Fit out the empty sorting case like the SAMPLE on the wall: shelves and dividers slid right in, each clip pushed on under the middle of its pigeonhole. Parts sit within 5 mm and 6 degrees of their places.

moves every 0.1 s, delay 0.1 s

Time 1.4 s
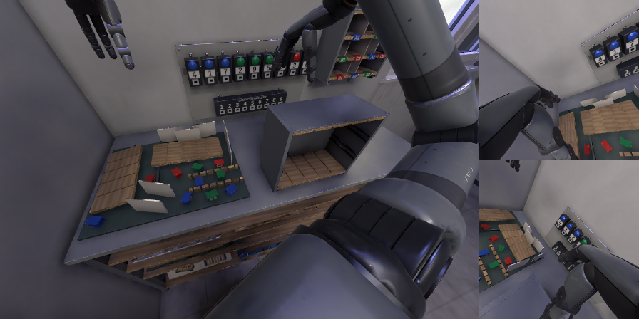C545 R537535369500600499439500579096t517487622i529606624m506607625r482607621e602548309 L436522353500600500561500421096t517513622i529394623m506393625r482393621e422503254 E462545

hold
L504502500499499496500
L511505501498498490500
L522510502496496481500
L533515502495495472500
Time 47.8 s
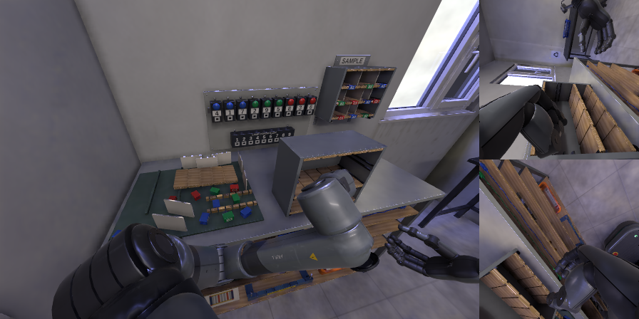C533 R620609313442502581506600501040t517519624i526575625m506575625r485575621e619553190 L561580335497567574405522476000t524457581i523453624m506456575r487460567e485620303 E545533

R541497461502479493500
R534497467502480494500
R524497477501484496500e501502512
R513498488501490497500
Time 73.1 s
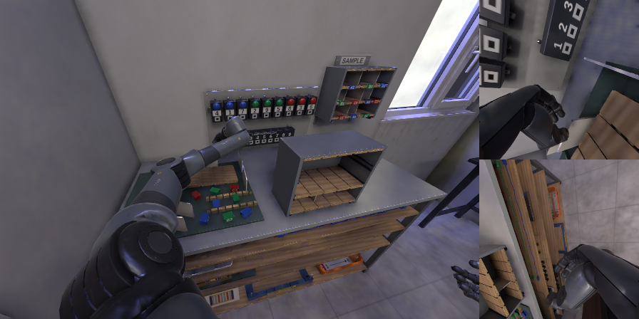C533 R638608294418507557515599508040t517519624i526575625m506575625r485575621e619556193 L470607435444582487513493401020t516471623i525435625m506435625r487460567e451572341 E545533

L501504500500501499500
L501508500
L500513500
L498517499500501500500
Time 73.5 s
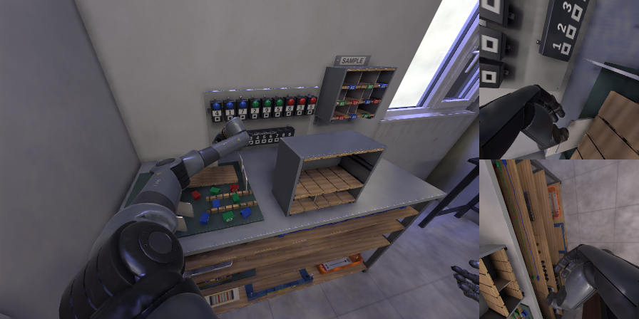C533 R638608294418507557515599508040t517519624i526575625m506575625r485575621e619556193 L470609435445582487512493401020t516471623i525435625m506435625r487460567e451573341 E545533

L496518498
L494517499
L495513499
L497508499
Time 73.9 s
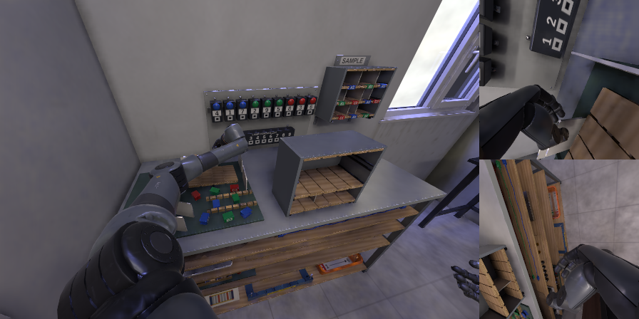C533 R638608294418507557515599508040t517519624i526575625m506575625r485575621e619556193 L469616435445582488512493401020t516471623i525435625m506435625r487460567e449576340 E545533

L499503500
hold
hold
Lt500498501i500503500m500503500
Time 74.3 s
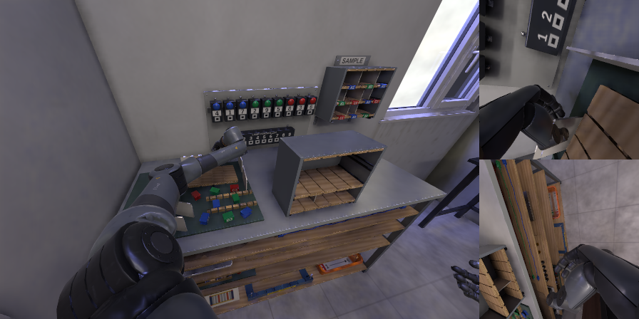C533 R638608294418507557515599508040t517519624i526575625m506575625r485575621e619556193 L468618435445582488512493401020t516471623i525435625m506435625r487460567e449577340 E545533

Lt500496501i499505500m500506500
Lt500495500i499506500
Lt500494500i499506500m500506500
Lt500494500i499506500m500506500
Lt500495500i499506500m500506500
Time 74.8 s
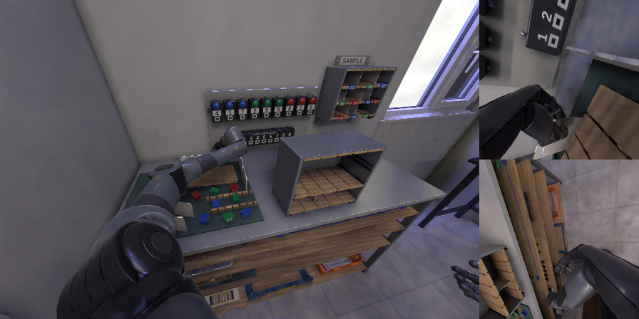C533 R638608294418507557515599508040t517519624i526575625m506575625r485575621e619556193 L468618435445582488512493401010t517467624i525441625m506441625r487460567e449577340 E545533

Lt500494500i499506500m500506500
Lt500498499i500502499m500501499
Lt501491497i500505498m500503498r500500499
Lt502483493i499508496m500506496r500500497
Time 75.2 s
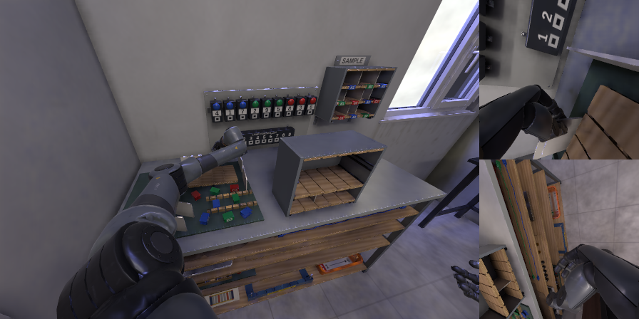C533 R638608294418507557515599508040t517519624i526575625m506575625r485575621e619556193 L468618435445582488512493401001t516464625i524446626m506446625r487460567e449577340 E545533

Lt503479492i499510496m500509495
Lt503481493r500500497
Lt503481493i499511496m500510495r500500497
Lr500500497
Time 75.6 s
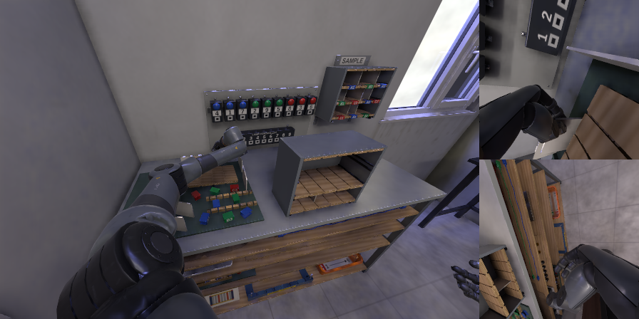C533 R638608294418507557515599508040t517519624i526575625m506575625r485575621e619556193 L468618435445582488512493401000t516461623i524446625m506446624r487460564e449577340 E545533

Lr500500497
L500499499
L500492499r500499497
L500483500501500500500
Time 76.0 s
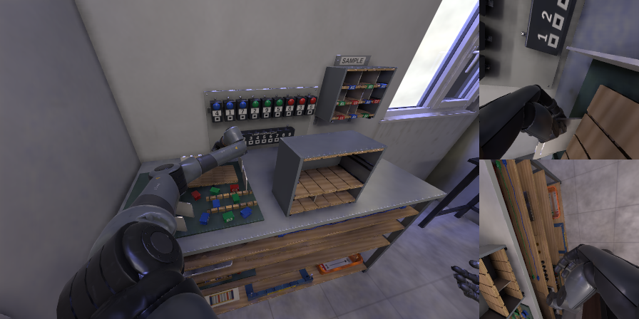C533 R638608294418507557515599508040t517519624i526575625m506575625r485575621e619556193 L468618435445582488512493401000t516461623i524446625m506446624r487460560e448576340 E545533

L504469501506502500500
L511461497511504500500r500499498
L520470478510508500500
L528485458506511500500
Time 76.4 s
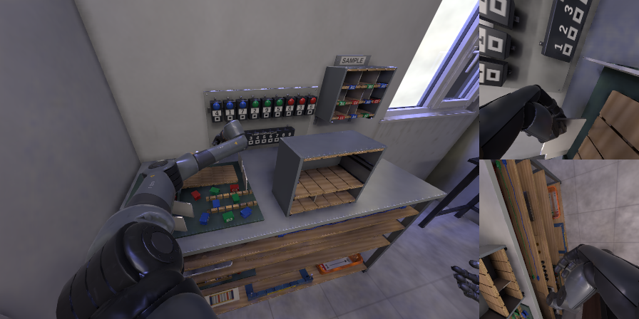C533 R638608294418507557515599508040t517519624i526575625m506575625r485575621e619556193 L471605434444583499507504400000t516461623i524446625m506446624r487458557e441573338 E545533

L531495447502512500500e469495487
L531499445500512500500
L530502445499512500500
L530504445498512500500
